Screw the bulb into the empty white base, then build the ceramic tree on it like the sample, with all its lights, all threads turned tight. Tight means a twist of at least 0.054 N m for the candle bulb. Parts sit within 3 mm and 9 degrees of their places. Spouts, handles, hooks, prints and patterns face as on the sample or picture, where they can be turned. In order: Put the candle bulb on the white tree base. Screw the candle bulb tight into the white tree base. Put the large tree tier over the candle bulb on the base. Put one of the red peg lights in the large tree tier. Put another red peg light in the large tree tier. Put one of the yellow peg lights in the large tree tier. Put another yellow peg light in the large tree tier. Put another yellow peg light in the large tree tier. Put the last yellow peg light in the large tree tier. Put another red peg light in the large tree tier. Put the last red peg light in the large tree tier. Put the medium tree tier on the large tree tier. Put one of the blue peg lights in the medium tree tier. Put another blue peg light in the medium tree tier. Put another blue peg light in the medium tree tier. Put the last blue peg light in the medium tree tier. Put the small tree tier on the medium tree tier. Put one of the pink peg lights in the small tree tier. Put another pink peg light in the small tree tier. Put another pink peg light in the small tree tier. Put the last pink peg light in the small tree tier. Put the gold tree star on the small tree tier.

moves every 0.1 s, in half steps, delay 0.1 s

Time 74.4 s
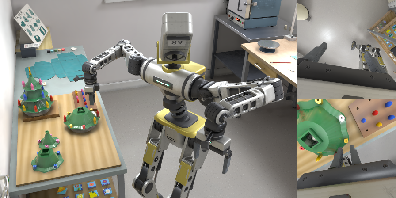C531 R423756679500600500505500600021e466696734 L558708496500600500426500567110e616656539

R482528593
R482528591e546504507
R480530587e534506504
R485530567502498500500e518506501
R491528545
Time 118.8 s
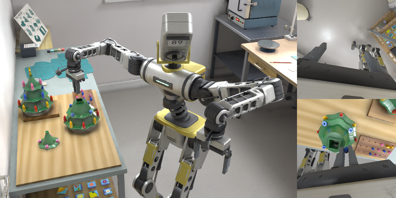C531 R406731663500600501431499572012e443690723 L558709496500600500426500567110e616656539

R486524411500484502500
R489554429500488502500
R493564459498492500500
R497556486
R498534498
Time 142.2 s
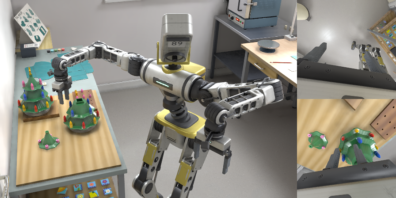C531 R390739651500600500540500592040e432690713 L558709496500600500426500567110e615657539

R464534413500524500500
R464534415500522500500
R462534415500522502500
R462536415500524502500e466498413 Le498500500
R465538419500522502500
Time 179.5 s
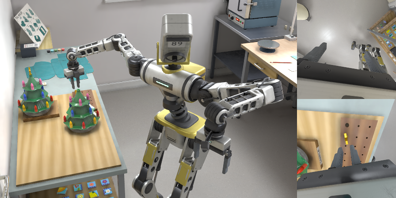C531 R390759727501600500584500554021e460686732 L558708496500600500426500567110e615657539

R498506506
hold
hold
R500514498500502500500
R500530498500504500500
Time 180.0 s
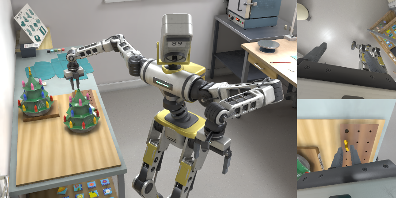C531 R389762730500600500586500550021e459687732 L558709496500600500426500567110e615657539

R500536498
R500536500
R500530500
R500520500
R500510498
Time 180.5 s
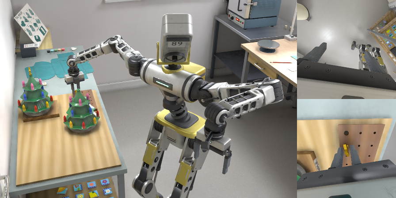C531 R389770730500600500587500549021e456689731 L558709496500600500426500567110e615657539

hold
R500500500
R500500500500500500479
hold
hold
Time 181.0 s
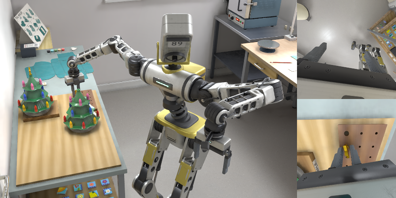C531 R389772730500600500587500549020e456689731 L558709496500600500426500567110e615657539

hold
R500496500
R500474498e512500505
R503452492500502500500e518494507
R510436469500504500500e523486510
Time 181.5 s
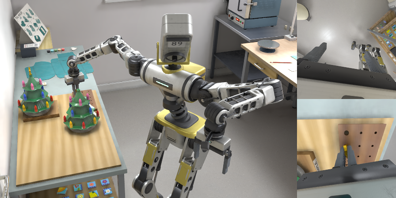C531 R389769729500600500587500549008e457689731 L558709496500600500426500567110e615657539

R516428445500504498500
R519430431500506500500
R521436423500506500500
R523438421500506498500
R523440419500506498500e502498500
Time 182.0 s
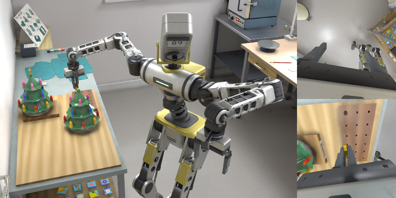C531 R393751715499600500589501545008e463684733 L558709496500600500426500567110e616657539

R521442419498508500500
R521440421498508500500
R523440421500506498500
R523440419500506498500
R521440419498506500500
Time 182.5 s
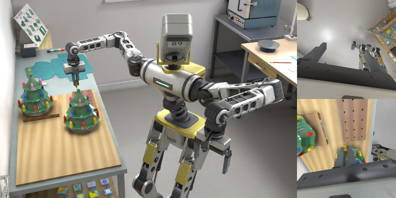C531 R400734693500600501592500539008e460682732 L558708496500600500426500567110e615657539

R521440419498506500500
R521440421500506498500
R521440421500506498500e448492470
R521442419498508500500e448482464
R523448421498508500500e447488460
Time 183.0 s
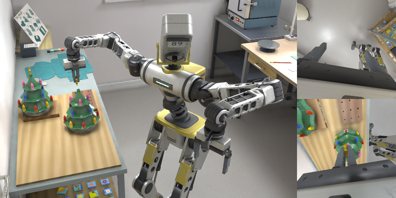C531 R406717671500600501594500533008e449681726 L558708496500600500426500567110e615657539

R518468437e452500463
R511488457500502500500e468502474
R505498478500502500500
R503500492
hold
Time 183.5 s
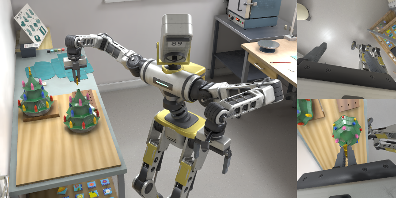C531 R410710657500600501596500529008e438680718 L558708496500600500426500567110e615657539

hold
R500514502e511490509
R500526502e517480511
R500524500e515480509
R498518500
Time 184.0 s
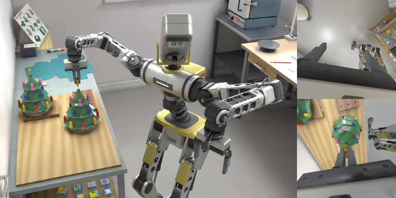C531 R410713657500600500596500529008e440679719 L558709496500600500426500567110e615658539

R498516500
R500516500
hold
hold
R500500500
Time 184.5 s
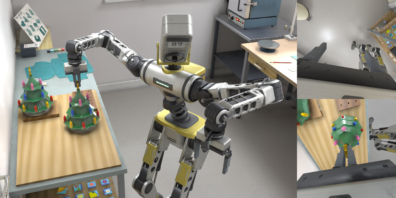C531 R410717657500600500596500529008e441677720 L558708496500600500426500567110e615658539

hold
R500502500
R500506500
R500510500500500500518
R500508500
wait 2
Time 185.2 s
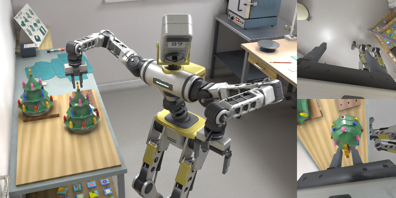C531 R410719657500600500596500529026e442676720 L558709496500600500426500567110e615658539

R500496500
R500478500
R500456502500500500540e494498496
R501436512500500500540e508474501
R504430528500500500540e532446508
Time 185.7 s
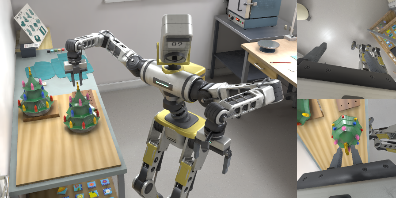C531 R410714657500600500596500529037e441676720 L558708496500600500426500567110e615658539

R506450557500500500514e566434525
R508478583e588450536
R510494595e590474538
R510500591e586474528
R507500573e567480517
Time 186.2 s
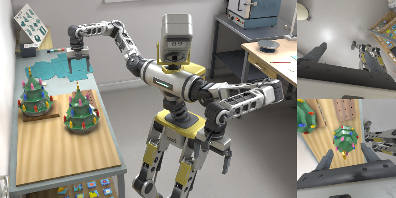C531 R412703674500600500596500529080e459664727 L558709496500600500426500567110e615658539

R504500552
R502500528
hold
hold
hold
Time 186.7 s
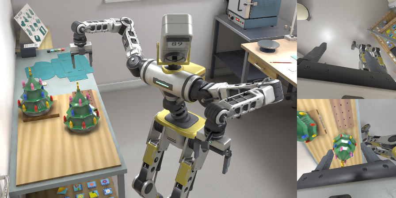C531 R413703686500600500596500529080e469662729 L558708496500600500426500567110e615658539

R500500500
hold
hold
hold
hold
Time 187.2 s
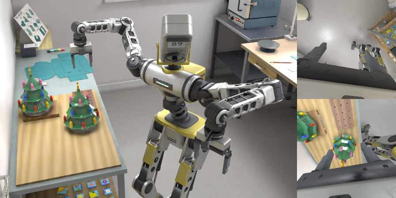C531 R413703686500600500596500529080e469662729 L558709496500600500426500567110e615658539

hold
hold
hold
